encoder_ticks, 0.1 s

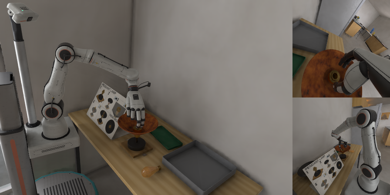R joints 14 10 106 -65 83 84, 515 -260 206, 0 -2 -100, -27 -96 2, 70, tips 21 20 177, 34 112 178, 9 112 178, -14 57 94, -30 55 84. Torso joints 458. Camera -58 -1252 905, 48 77 -42, 86 -50 8
2212,2160,3256,1310,2996,3002,70,21,20,177,34,112,178,9,112,178,-14,57,94,-30,55,84,458

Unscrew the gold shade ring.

2215,2176,3263,1325,2973,3013,70,21,20,177,34,112,178,9,112,178,-14,57,94,-30,55,84,458
